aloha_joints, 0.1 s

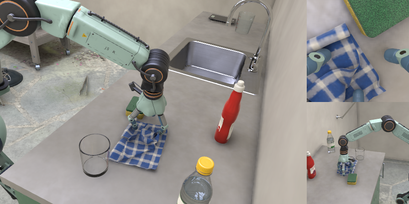R joints -21 38 68 10 64 -24, 539 272 930, -6 21 -97, 76 64 9, 79, tips 0 -50 147, 43 25 147, -37 23 146. Torso joints 218. Camera 759 -344 1469, -28 78 -56, 91 40 11
[-0.370, 0.661, 1.185, 0.179, 1.119, -0.426, 0.56, 0.000, -0.050, 0.147, 0.043, 0.025, 0.147, -0.037, 0.023, 0.146, 0.218]

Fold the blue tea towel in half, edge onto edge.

[-0.369, 0.669, 1.178, 0.182, 1.124, -0.429, 0.64, 0.000, -0.050, 0.147, 0.044, 0.025, 0.147, -0.051, 0.030, 0.146, 0.218]
